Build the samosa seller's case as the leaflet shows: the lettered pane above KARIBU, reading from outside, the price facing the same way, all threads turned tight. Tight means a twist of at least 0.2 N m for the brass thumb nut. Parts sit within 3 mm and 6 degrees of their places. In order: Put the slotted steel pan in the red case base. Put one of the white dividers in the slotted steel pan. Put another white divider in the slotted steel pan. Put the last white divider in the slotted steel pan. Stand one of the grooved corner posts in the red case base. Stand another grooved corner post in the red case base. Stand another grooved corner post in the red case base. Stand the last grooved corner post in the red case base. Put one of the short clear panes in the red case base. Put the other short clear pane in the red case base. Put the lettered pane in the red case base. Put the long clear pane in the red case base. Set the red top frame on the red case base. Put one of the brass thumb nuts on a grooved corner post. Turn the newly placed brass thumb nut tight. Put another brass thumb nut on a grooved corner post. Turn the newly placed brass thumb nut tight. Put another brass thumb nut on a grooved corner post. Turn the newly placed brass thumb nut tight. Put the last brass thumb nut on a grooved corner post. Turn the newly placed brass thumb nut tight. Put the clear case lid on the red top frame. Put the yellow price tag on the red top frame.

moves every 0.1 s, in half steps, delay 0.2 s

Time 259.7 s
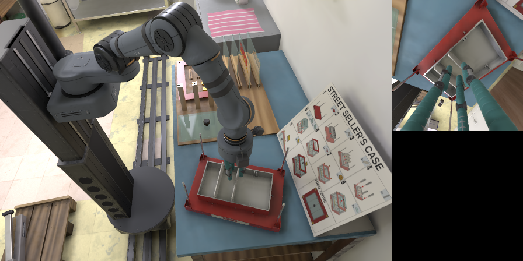C551 R512688358501600499597499474029e481569379

R498474624502492501500
R498476624500492503500
R498476624500494503500
R496476622502494501500
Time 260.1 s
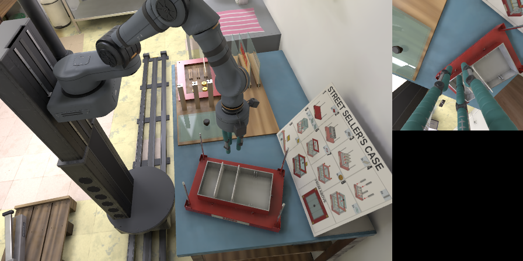C551 R513683382501600499598499479029e481561397

R492476621502492501500
R489476622500492500500
R489476622500492500500
R488476623502492501500
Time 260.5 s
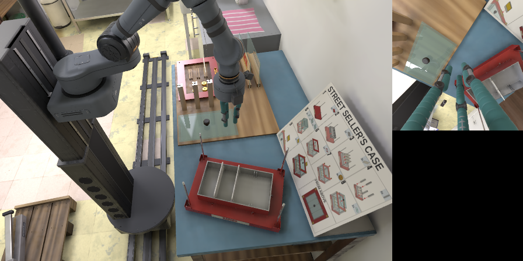C551 R512678409500600499599499484029e479555416

R486476622502492501500
R483476619502492501500
R480476619502494501500
R479476621500494500500
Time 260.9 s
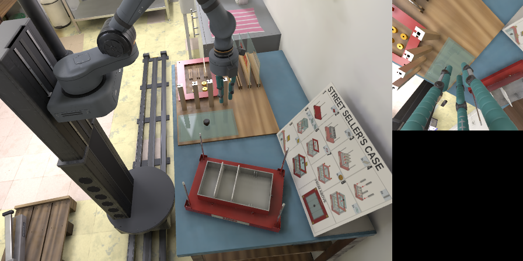C551 R509672438501600499600499491029e472550439

R477476620500492500500
R475476620502492501500
R473476619502492501500
R473476619503492500500
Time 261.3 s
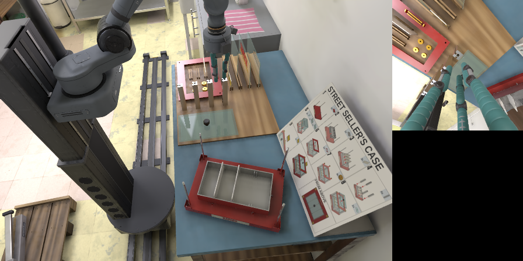C551 R504666465500600499600500496029e465549456

R472476617501494498500
R467476616500494500500
R466482618502492501500
R466498618502492501500
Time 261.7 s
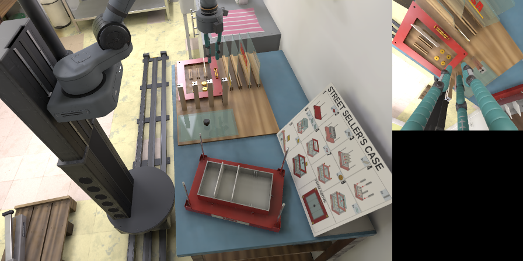C551 R499662487501600500600499500029e459549466

R467516613500494500500
R473552597501494498500
R481584575503494500500
R489608543
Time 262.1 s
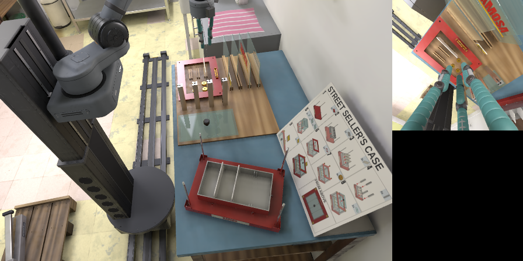C551 R491661512500600499600500505029e454554481

R496612520
R499594504
R501566498
R503534497
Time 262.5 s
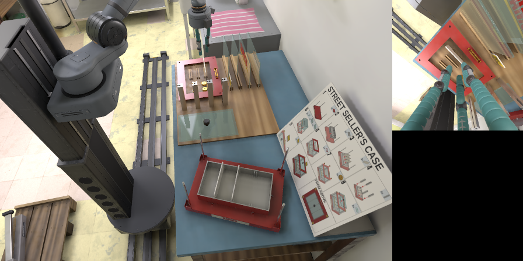C551 R488684524499600499600501508029e458572494

R503510497501500498500
hold
hold
R500500500
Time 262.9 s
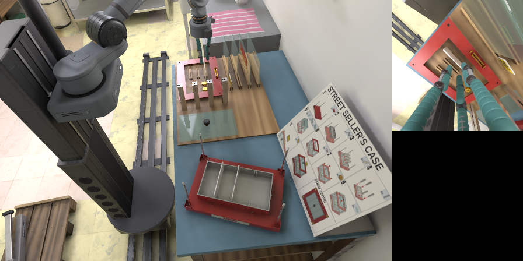C551 R488690524500600500600500508029e459575495

hold
hold
R500522500
R499544502
R499548502
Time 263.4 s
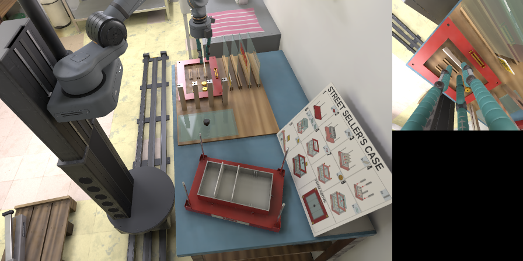C551 R488691524500600500600500508029e459574494

R502540501
R503534500
R503530500501500498471
R500518500
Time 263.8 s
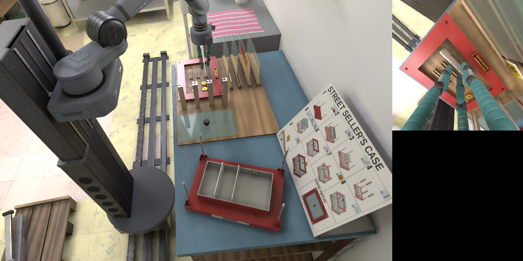C551 R488700524500600500600500508029e461581496

R500508500500500500500
R500500500
hold
hold
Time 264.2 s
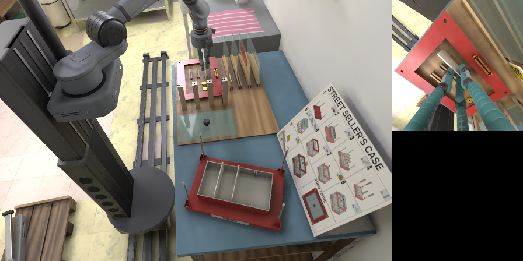C551 R488704524500600500600500508013e462585497

hold
hold
R500496500
R500476500
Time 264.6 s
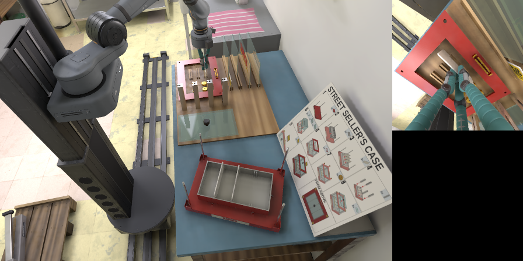C551 R488704524500600500600500508007e462585497

R500450500
R500424500
R498404499
R500388500
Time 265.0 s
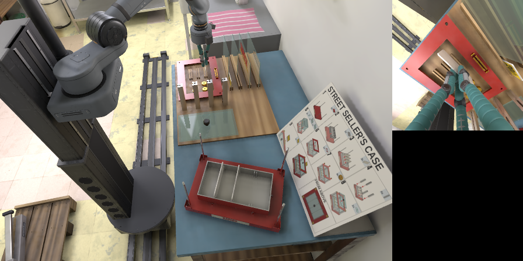C551 R488696524500600500600500508007e461580496

R501380496
R507380485
R515384470499502502500
R531404442499504502500
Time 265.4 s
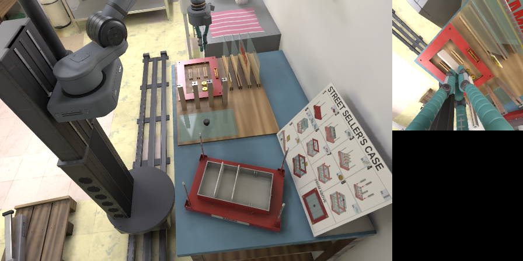C551 R488672523501600501600499508007e456565491

R544432417499506502500
R554468399499506502500
R558496392499506502500
R556512390499506502500
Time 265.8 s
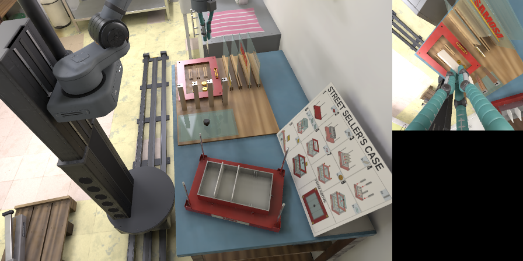C551 R497654506501600500600499505007e456551475

R556520390499508502500
R553522390500508500500
R551522386498506499500
R547522388498506499500
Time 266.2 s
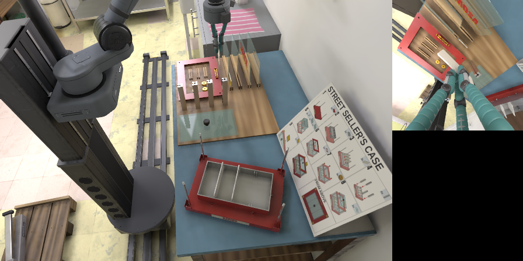C551 R508657486499600500600501500007e463551465

R543522387500508500500
R541522386500508500500
R538522383500506500500
R534522382498506499500
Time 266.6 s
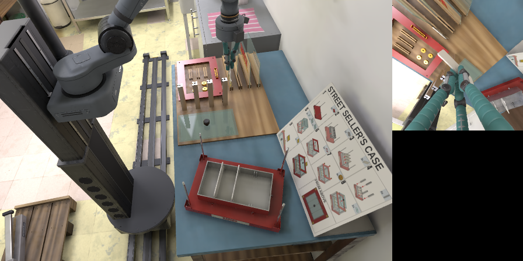C551 R517662461499600500600501495007e471552451

R531522382498508499500
R525522380498508499500
R524522382500506500500
R520522381500506500500
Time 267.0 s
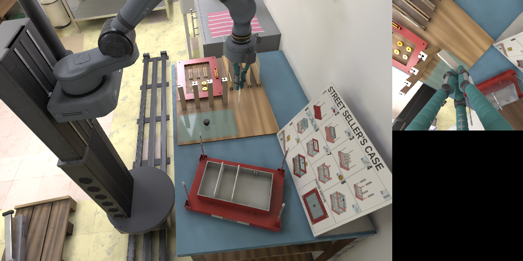C551 R525667436499600500599501490007e479555436

R515522379498508499500
R513522380500508497500
R508522379498508499500
R504524378500506500500
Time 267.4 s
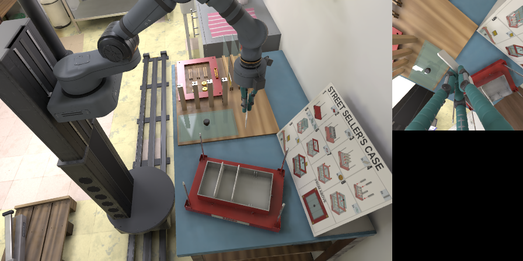C551 R528671410499600500599500485007e484559419

R503524379500506500500
R500522379498508499500
R495522378498508499500
R493522379498506499500
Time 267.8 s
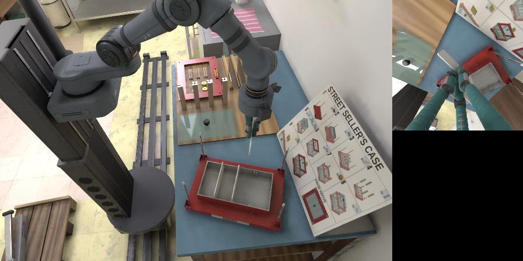C551 R529677383499600500598501480007e487565401

R494522380498506499500
R495520394498506499500
R496520415498506499500
R497526445
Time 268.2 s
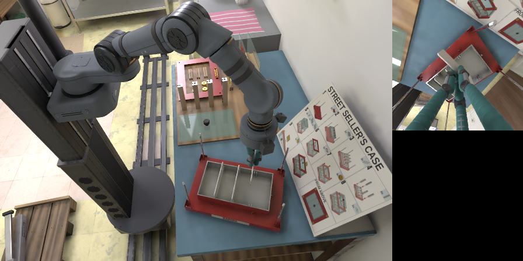C551 R528681357499600500597501475007e486572383

R499530470
R501520490
R501506498
hold
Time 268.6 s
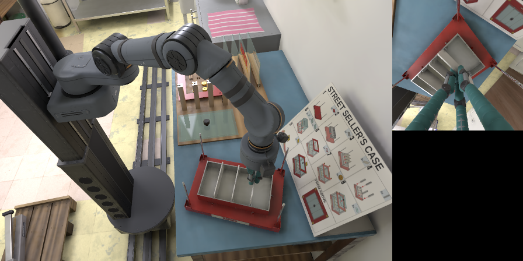C551 R527687347500600499596500473007e486580373

hold
R500500500
hold
hold
hold
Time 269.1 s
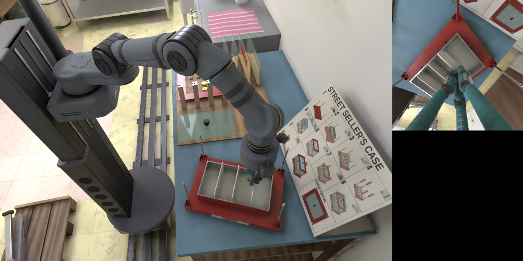C551 R527687347500600499596500473007e486580373

R500508500
R500514500
R500514500498502499500
R498510499
R497510500
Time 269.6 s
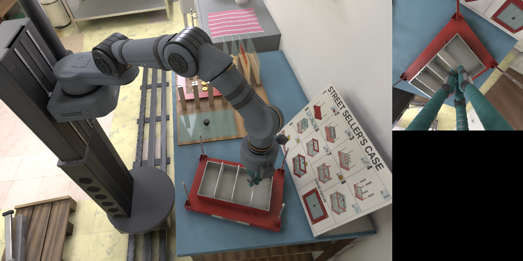C551 R527689347500600499596500473007e487581373

R497508500
R497508500
hold
R500500500499500502500
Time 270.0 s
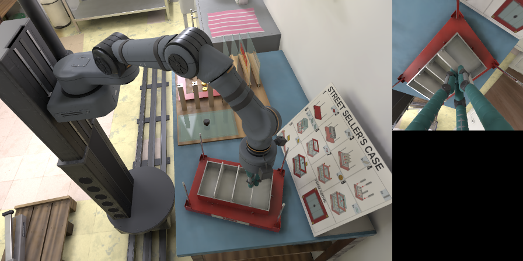C551 R527691347500600498596499472007e487582373

hold
hold
hold
R500516500
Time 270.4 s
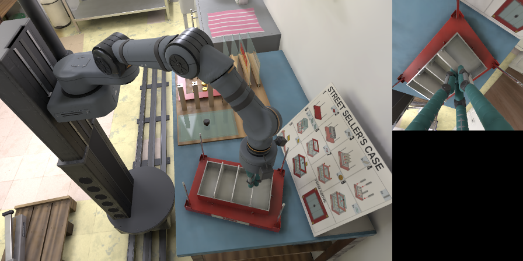C551 R527691347500600498596500472007e487582373

R500532500
R500534500
R500524500
R500512500
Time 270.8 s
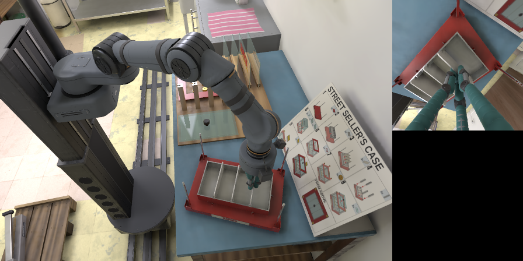C551 R527696347500600498596500472007e488585373

hold
hold
R500500500500500500519
hold
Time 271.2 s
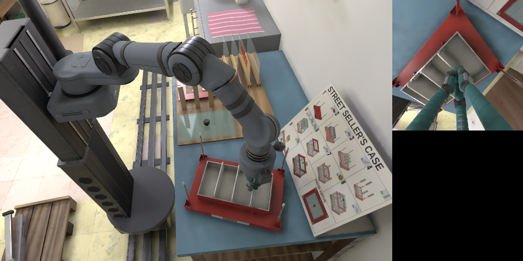C551 R527698347500600498596499472007e488587373

hold
hold
R502500501
hold
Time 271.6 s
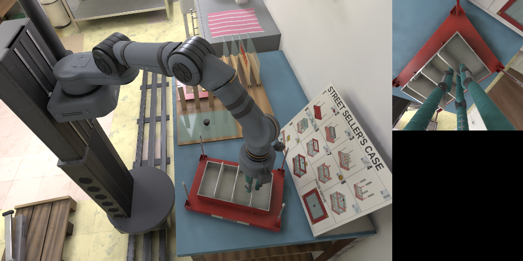C551 R527698347500600498596500472023e488587373

hold
hold
hold
R500474500
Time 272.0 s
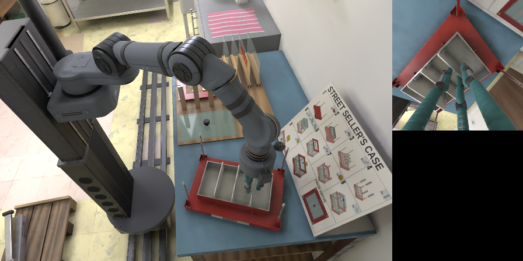C551 R527698347500600498596499472026e488587373

R500446500
R500434500
R496440505502496501518
R497458516502484501500
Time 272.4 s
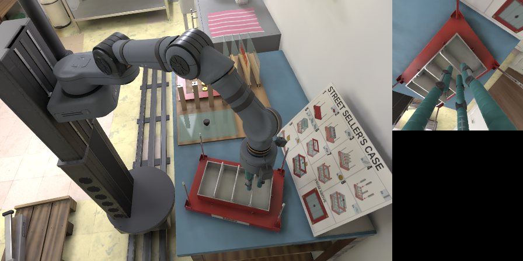C551 R527690347500600498596499472026e487583373

R495476530500470503500
R493488552500452503500
R491490566502436501500
R491488576502428501500
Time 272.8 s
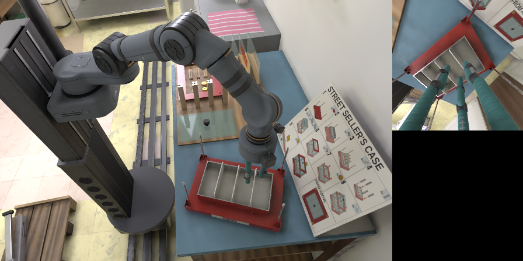C551 R526682353500600498600500494044e485573378

R490486578502426501500
R488488579502424501500
R489488578502426501500
R489488578502426501500
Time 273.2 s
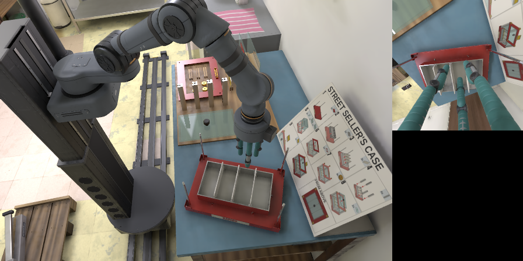C551 R524679370500600498588501547044e485565388

R489488578500424503500
R490488578500424503500
R489488578502424501500
R490488578502426501500
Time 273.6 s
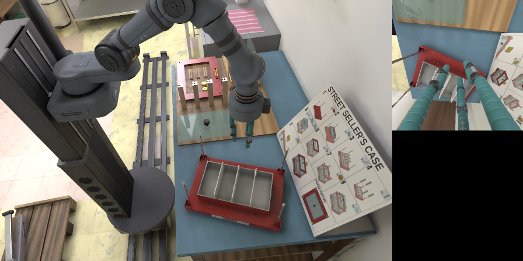C551 R522677387500600498549502587044e484560399

R490488578502426501500
R488488579503424503500
R488488579503424503500
R490488578502426501500
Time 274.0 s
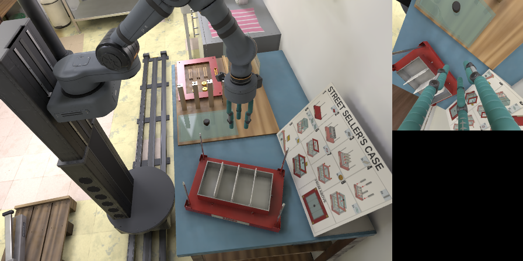C551 R520675401500600499502501600044e483556407

R489490578502426501500
R490490578502424501500
R490488578502424501500
R489488578502426501500
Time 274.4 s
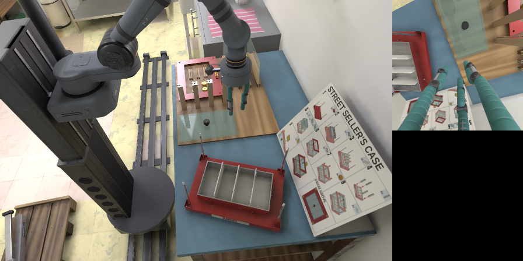C551 R518672418500600499448501585044e481553417

R489488578502426501500
R490488578503424500500
R489488578503424500500
R489488578500424500500
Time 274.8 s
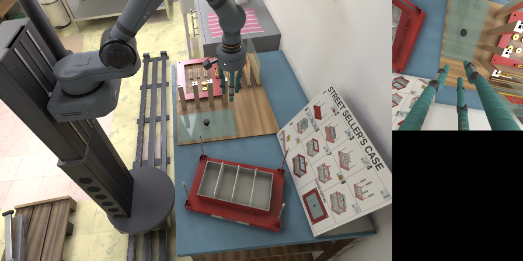C551 R515669435500600499410500544044e478551427

R491488576500426500500
R490488578502426501500
R491490576502426501500
R491492566502436501500
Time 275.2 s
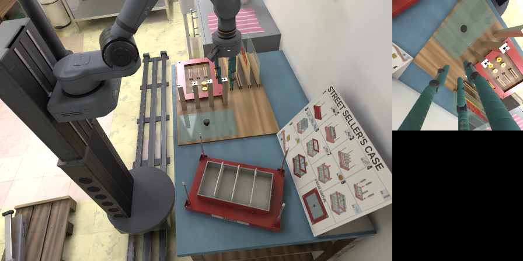C551 R513667452500600499401500489044e475551437

R493496552503450500500
R496510533501468498500
R497522519500482500500
R498518509500492500500
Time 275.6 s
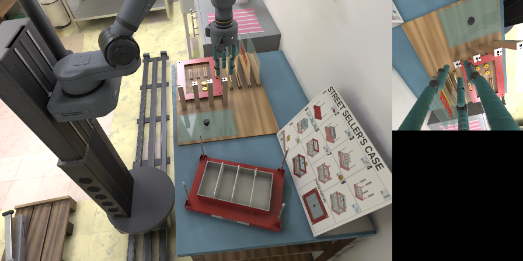C551 R511666465500600500415500448044e473552444

R500506503
hold
hold
R501500498
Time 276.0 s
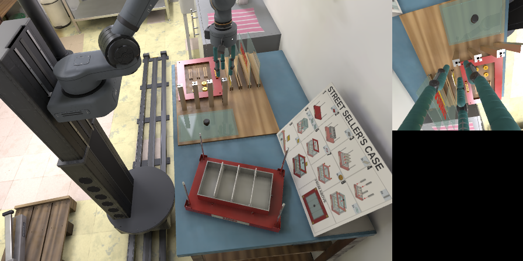C551 R511668467500600500418500443044e474553447

hold
hold
hold
R500518500
R503538500
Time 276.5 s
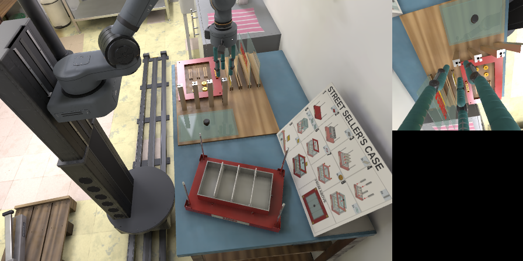C551 R511668467500600500418500443044e474553447

R503544500
R503538500
R500536500
R500536500
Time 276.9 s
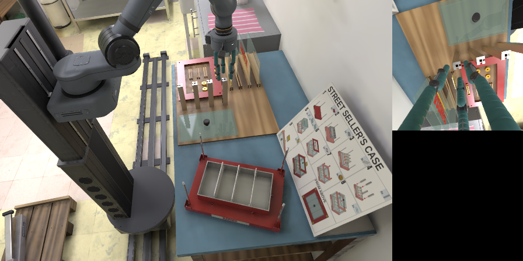C551 R512675467500600500418500443044e477557448

R500534500
R500530500
R497518500
hold
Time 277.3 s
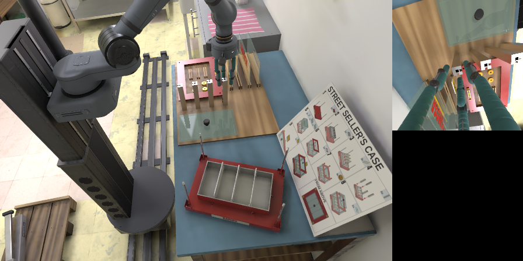C551 R512682467500600500418500443044e480562450

R500500500
R500500500502500501460
R500500500502500501460
R501500498500500500460
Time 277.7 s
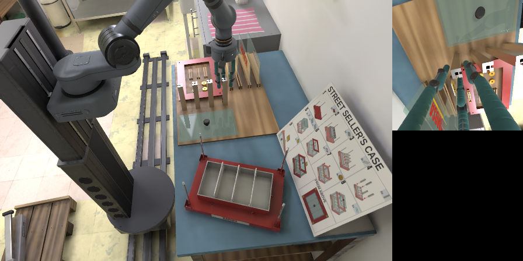C551 R511685467500600500418500443044e481563450

R500500500500500500460
hold
hold
hold
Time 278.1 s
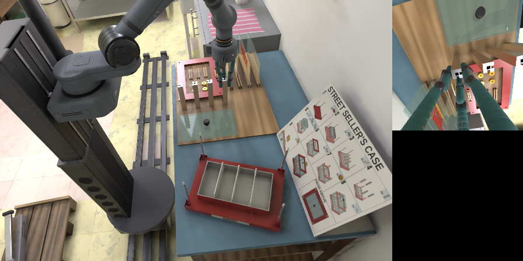C551 R512685467500600500418500443026e481563450

hold
hold
hold
R500474500
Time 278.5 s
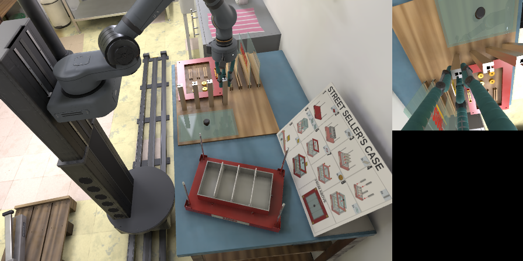C551 R512685466500600500418500443025e481563450

R500450500
R501444493501502498500
R503454481500508500500
R506464458499518502500
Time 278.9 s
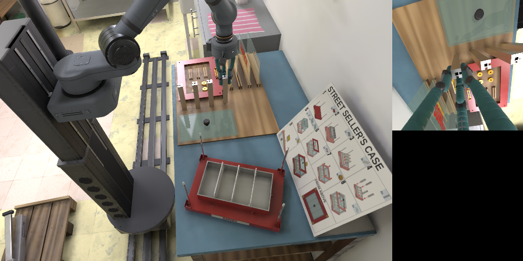C551 R512678467500600501418500443025e478558448

R510470435499530502500
R508470413499540502500
R509466400497544503500
R507464396497546503500
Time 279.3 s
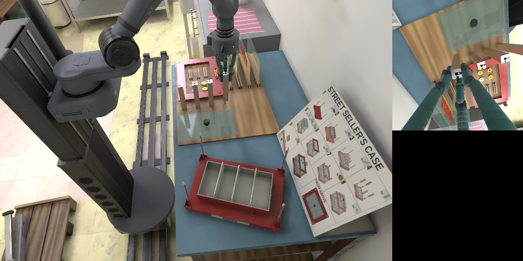C551 R513671458500600500411500454025e477554442

R502466395497548503500
R497466395497546503500
R494464395496546502500
R488466396496546502500
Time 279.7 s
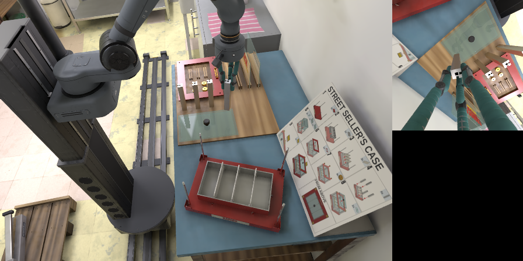C551 R514663434498600500400498491025e474547423

R486466396496546502500
R481466395496546502500
R477466397496544502500
R471466397496544502500
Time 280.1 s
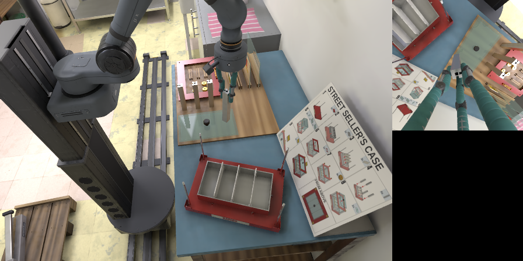C551 R512656414497600499402497522025e470544413

R467466399496544502500
R465466399496544502500
R462468400496542502500
R458468401496542502500
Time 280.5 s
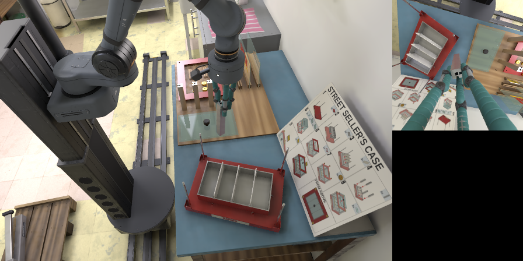C551 R506649391495600498415497553025e463540401

R454468403496542502500
R448468404494540500500
R444470405494538500500
R441470406496540502500
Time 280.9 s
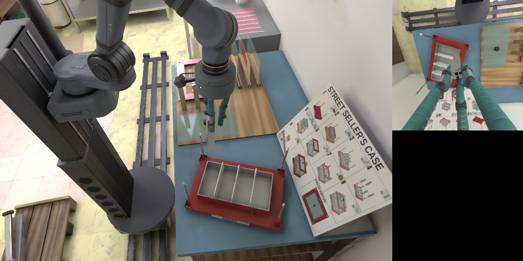C551 R497642370494600497436498577025e455538391

R444472408496538502500
R452476420496532502500
R460482435496528502500
R474500457496518502500
